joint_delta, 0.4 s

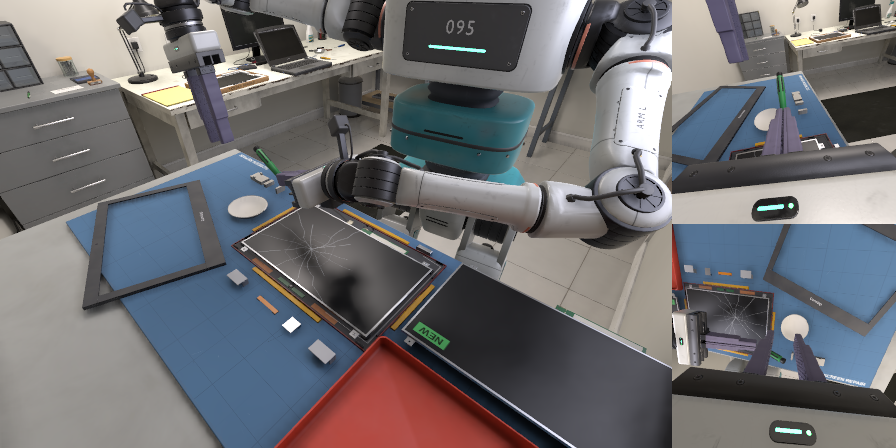R joints 125 72 -113 105 -68 88 -137, 425 -334 191, 6 22 -97, -19 -95 -23, 36. L joints 60 12 -77 87 -68 42 -56, 380 -224 109, -22 -91 -36, -97 24 1, 1. Torso joints 355. Base. Camera 801 196 443, -65 -46 -61, -56 83 -2

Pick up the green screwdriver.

R515507525537618396555500 L386552667419680648251499
